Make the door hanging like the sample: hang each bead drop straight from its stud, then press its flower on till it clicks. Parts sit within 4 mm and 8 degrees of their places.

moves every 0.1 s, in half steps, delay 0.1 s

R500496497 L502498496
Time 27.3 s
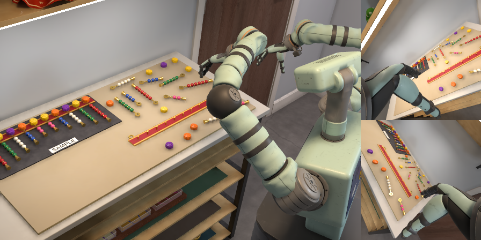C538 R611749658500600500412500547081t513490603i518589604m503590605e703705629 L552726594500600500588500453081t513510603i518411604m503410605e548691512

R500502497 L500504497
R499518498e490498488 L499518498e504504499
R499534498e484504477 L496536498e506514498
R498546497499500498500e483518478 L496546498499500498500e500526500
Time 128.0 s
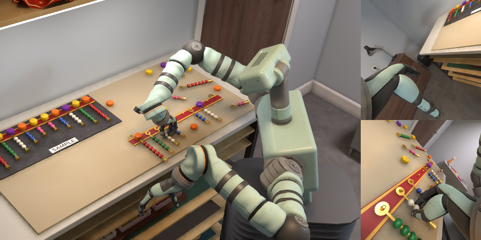C538 R516805613500600500570500571014t513525605i518551605m504552606e536736653 L511765485500600500596500527081t513510603i518411604m503410605e592739447

R502490503t500498500i500502500m500503500
R504472502t500495500i500506500m500506500
R509456505501496502500t500489500i500511500m500511500
R528448519500486500500t500486500i500515500m500515500
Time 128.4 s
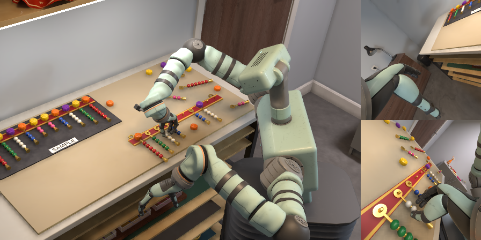C538 R517799614500600500569500572025t513520605i518558605m504558606e538732653 L511765485500600500596500527081t513510603i518411604m503410605e592739447

R549448532500474500500
R569464545500464500500m499506500e536468551
R581482553500456500500
R577498551502458499500
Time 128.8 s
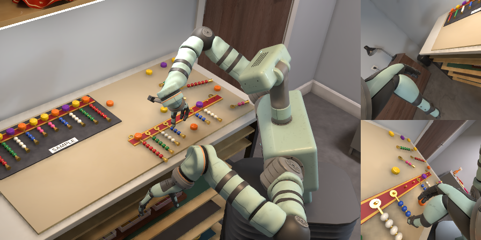C538 R531792622499600500548501587046t513510605i518569605m503569606e546725664 L511765485500600500596500527081t513510603i518411604m503410605e592739447

R568512543500464497500
R551518531500474497500
R532520521502482499500
R517512512
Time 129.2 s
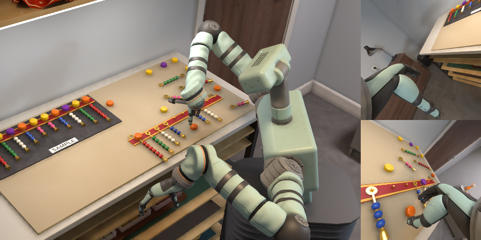C538 R541795629499600500530500595047t513510605i518569605m503569606e550724670 L511765486500600500596500527081t513510603i518411604m503410605e592739447

R507502505499498498500
hold
hold
R500518500t500506500i500495500m500494500
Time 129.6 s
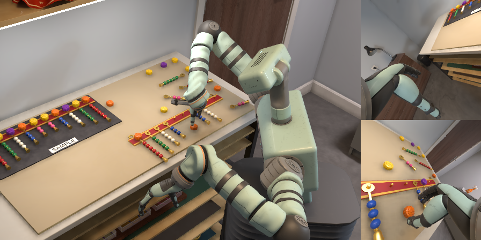C538 R542796630500600500528500596047t513509605i518569605m503569606e550725672 L511765486500600500596500527081t513510603i518411604m503410605e592739447

R500540500
R500538500i500495500m500494500
R501526502t499504500i500495500m500494500
R503512500t499504500i500495500m500494500
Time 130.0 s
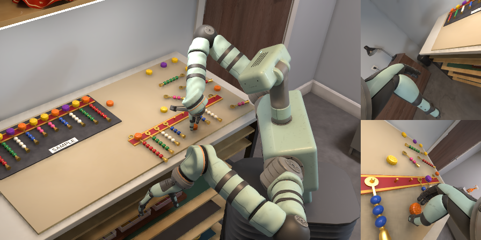C538 R542804630500600500528500596035t513515605i518563605m503562606e547730671 L511765486500600500596500527081t513510603i518411604m503410605e592739447

R504502502t500504500i500495500m500494500
Rt500505500i500495500m500494500
Rt500505500i500495500m500494500
Rt500500499i500495500m500499499
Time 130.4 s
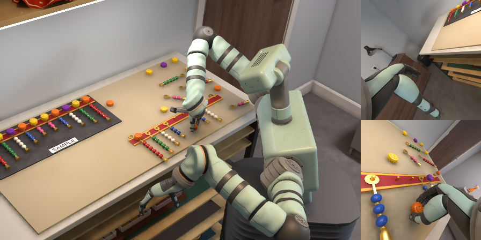C538 R542805630500600500528500596025t513519605i518557605m503556606e547730671 L511765486500600500596500527081t513510603i518411604m503410605e592739447

Ri500497500
Rt500507499m500497499
Rt501512498i499497499m500495499
Rt501509499i499498499m500496499
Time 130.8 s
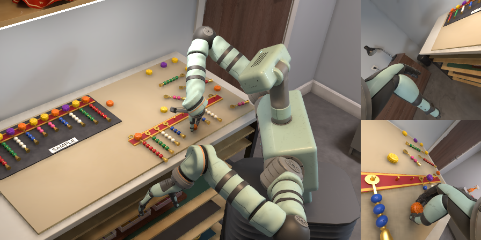C538 R542805630500600500528500596024t513519604i518555606m503555605e547730671 L511765486500600500596500527081t513510603i518411604m503410605e592739447

Rt501509499i499496499m501495499
R501494502
R501470504t500509498
R501448514m500495498
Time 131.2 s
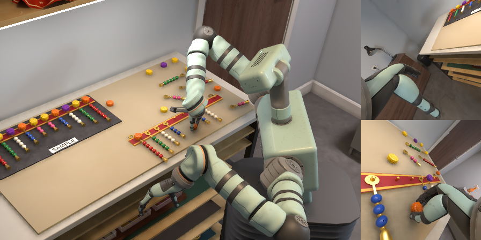C538 R542802630500600500528500596023t513520605i517556606m504555606e548728671 L511765486500600500596500527081t513510603i518411604m503410605e592739447

R500448548
R497460582500498500500
R495480596i500495498
R497496592t500511498i500494498
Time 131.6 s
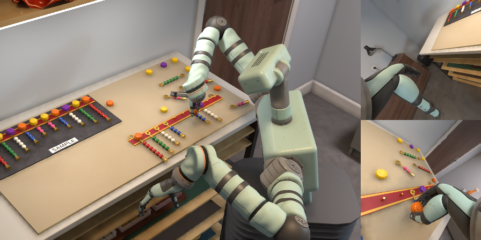C538 R541794645500600499527501596022t513520605i517556605m503555606e562723684 L511765486500600500596500527081t513510603i518411604m503410605e592739447

R499508572503498500500t500512497i500494498m501494498
R499512550
R500508526
R501502507t499510498i500495499m500495498
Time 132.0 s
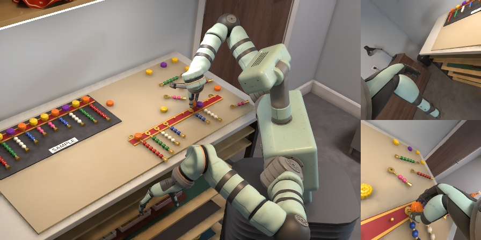C538 R540796656500600500526500596022t513520605i518555605m504555606e570725691 L511765486500600500596500527081t513510603i518411604m503410605e592739447

Rt499508498i500497499
hold
hold
R500510497
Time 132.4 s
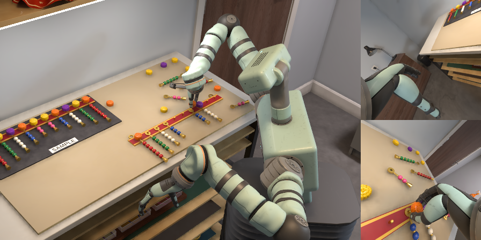C538 R540796656500600500526500596023t512520604i518555605m503555606e570725691 L511765486500600500596500527081t513510603i518411604m503410605e592739447

R499520496
R499514498
R500506503
R504502505
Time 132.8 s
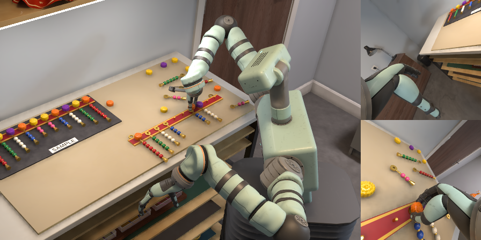C538 R540800656500600500526500596023t512520604i518555605m503555606e568727690 L511765486500600500596500527081t513510603i518411604m503410605e592739447

R507500502
R504502499
R502502499
R500500500
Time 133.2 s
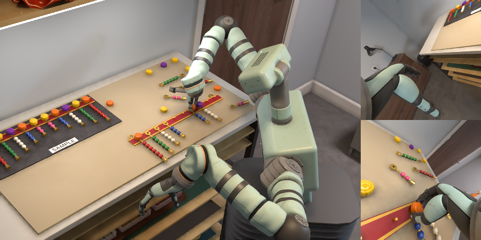C538 R540801656500600500526500596023t512520604i518555605m503555606e567727690 L511765486500600500596500527081t513510603i518411604m503410605e592739447

hold
hold
R503502500t501506499m500496499
R501506502t500502500i500499500m500499500
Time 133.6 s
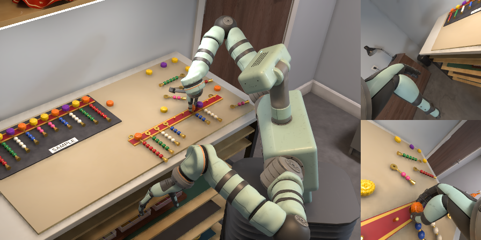C538 R540801656500600500526500596023t512520604i518555605m503555606e567728690 L511765486500600500596500527081t513510603i518411604m503410605e592739447

Rt500499500i500501500m500501500
Rt500499500i500502500m500501500
R503496500t500498500i500502500m500502500
R503490500t500498500i500503500m500503500
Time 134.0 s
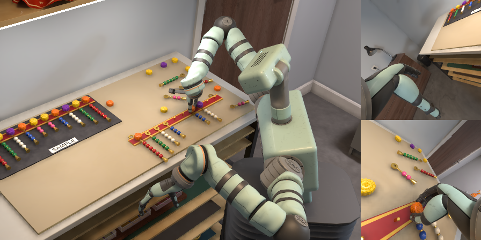C538 R540802656500600500526500596026t512518605i518557605m503556606e567728690 L511765486500600500596500527081t513510603i518411604m503410605e592739447

R502478499t500495500i500506500m500508499
R499468493t500496500m500508499
R497474477500502500500
R492486465i499502500
